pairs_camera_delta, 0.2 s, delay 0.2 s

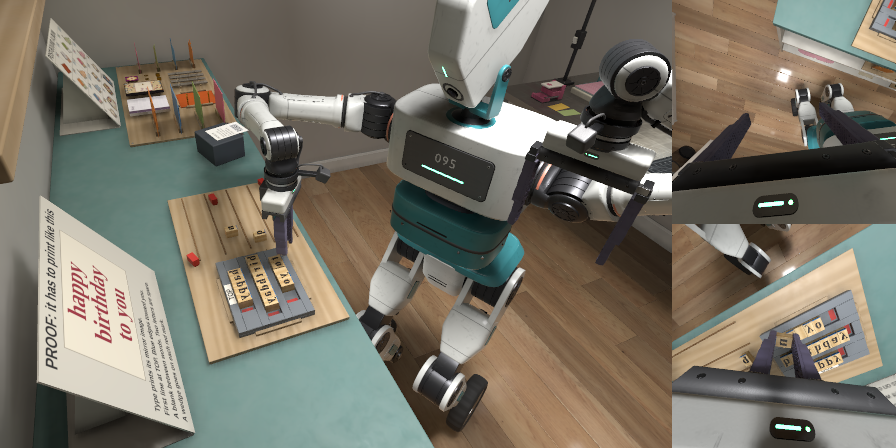R -117 45 1028, -4 77 64, -21 62 -76, 29. L 346 16 708, -5 77 63, -76 -43 48, 128. Base. Camera 779, 5 -77 -63

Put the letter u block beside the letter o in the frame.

R: position x=+17 y=+50 z=-58 rotation rx=-2.3 ry=+32.7 rz=+26.9 grip=-28 | L: position x=+0 y=+0 z=+0 rotation rx=+0.1 ry=+0.0 rz=+0.0 | base forward=+0 left=+0 turn_left=+0.0
